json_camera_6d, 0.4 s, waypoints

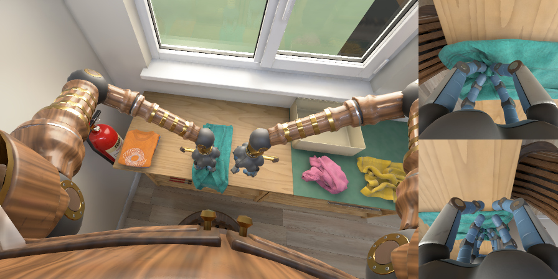R 158 131 907, -8 46 89, -81 49 -33, 32, tips 0 -26 179, 26 0 179, 0 26 179, -26 0 179. L -13 128 982, 2 47 88, -58 -71 39, 20, tips 0 20 179, 19 0 180, 0 -20 179, -20 0 179. Base. Camera 1791, 0 -47 -88
{"right": {"position": [0.158, 0.131, 0.907], "rotation": [0.583, 0.743, -0.328, -0.808, 0.489, -0.328], "gripper": 0.032, "thumb": [0.000, -0.026, 0.179], "index": [0.026, 0.000, 0.179], "middle": [0.000, 0.026, 0.179], "ring": [-0.026, 0.000, 0.179]}, "left": {"position": [-0.013, 0.128, 0.982], "rotation": [-0.814, 0.522, -0.257, -0.581, -0.713, 0.393], "gripper": 0.020, "thumb": [0.000, 0.020, 0.179], "index": [0.019, 0.000, 0.180], "middle": [0.000, -0.020, 0.179], "ring": [-0.020, 0.000, 0.179]}, "base": [0.000, 0.000, 0.000]}

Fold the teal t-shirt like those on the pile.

{"right": {"position": [0.159, 0.131, 0.907], "rotation": [0.583, 0.743, -0.329, -0.808, 0.489, -0.328], "gripper": 0.032, "thumb": [0.000, -0.026, 0.179], "index": [0.026, 0.000, 0.179], "middle": [0.000, 0.026, 0.179], "ring": [-0.025, 0.000, 0.179]}, "left": {"position": [-0.013, 0.129, 0.983], "rotation": [-0.814, 0.522, -0.256, -0.581, -0.713, 0.392], "gripper": 0.000, "thumb": [0.000, 0.011, 0.178], "index": [0.010, 0.000, 0.179], "middle": [0.000, -0.011, 0.179], "ring": [-0.010, 0.000, 0.179]}, "base": [0.000, 0.000, 0.000]}
